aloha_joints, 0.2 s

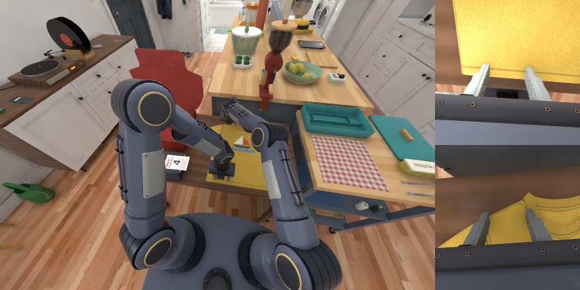R joints -21 80 0 37 -37 48 39, 736 33 32, 47 0 -88, -1 -100 0, 55. L joints -30 41 0 119 -32 34 58, 349 36 28, 0 0 -100, -1 -100 0, 54. Torso joints 422. Base. Camera 47 11 688, 60 9 -80, 15 -99 0
[-0.519, 0.716, -0.006, 2.079, -0.559, 0.592, 1.008, 0.49, -0.370, 1.397, -0.001, 0.642, -0.654, 0.844, 0.675, 0.50, 0.422, 0.000, 0.000, 0.000]

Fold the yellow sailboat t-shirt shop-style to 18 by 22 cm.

[-0.522, 0.739, -0.019, 2.081, -0.570, 0.564, 1.018, 0.49, -0.367, 1.412, -0.005, 0.639, -0.655, 0.830, 0.681, 0.50, 0.422, 0.000, 0.000, 0.000]
